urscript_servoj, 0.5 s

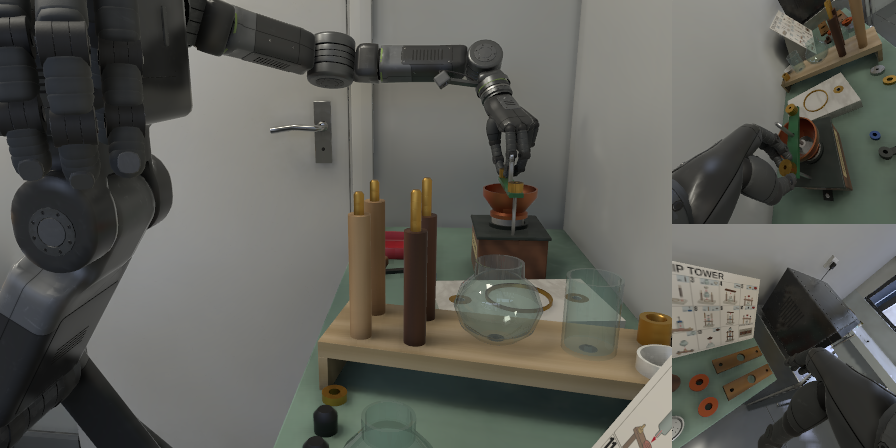R joints 116 102 -96 132 -120 105 -100, 288 -500 349, 0 0 -100, 50 -87 0, 96, tips 15 -12 123, 21 106 124, 4 106 125, -13 107 122, -28 104 102. L joints 68 44 -62 49 106 -71 -70, 587 343 184, 3 -2 -100, -43 90 -3, 15, tips 16 -33 123, 23 -64 125, 5 -62 124, -10 -42 56, -22 -42 51. Torso joints 373. Base. Camera 440 -759 377, -15 95 -26, 99 15 -3
servoj([2.0232, 1.7880, -1.6811, 2.2962, -2.0870, 1.8241, -1.7508]) # right
rq_move(0) # right
set_thumb([0.015, -0.012, 0.123]) # right
set_index([0.021, 0.106, 0.124]) # right
set_middle([0.004, 0.106, 0.125]) # right
set_ring([-0.013, 0.107, 0.122]) # right
set_little([-0.028, 0.104, 0.102]) # right
servoj([1.1912, 0.7632, -1.0818, 0.8511, 1.8453, -1.2466, -1.2157]) # left
rq_move(215) # left
set_thumb([0.016, -0.033, 0.123]) # left
set_index([0.023, -0.064, 0.125]) # left
set_middle([0.005, -0.062, 0.124]) # left
set_ring([-0.010, -0.042, 0.056]) # left
set_little([-0.022, -0.042, 0.051]) # left
set_torso([0.373])
set_base([0.000, 0.000, 0.0000])

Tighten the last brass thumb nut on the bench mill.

servoj([1.2795, 0.6025, -1.0739, 0.5076, 1.8611, -1.4878, -1.5955]) # left
rq_move(205) # left
set_thumb([0.016, -0.031, 0.123]) # left
set_index([0.023, -0.067, 0.125]) # left
set_middle([0.005, -0.065, 0.125]) # left
set_ring([-0.010, -0.041, 0.056]) # left
set_base([0.000, 0.000, 0.0002])
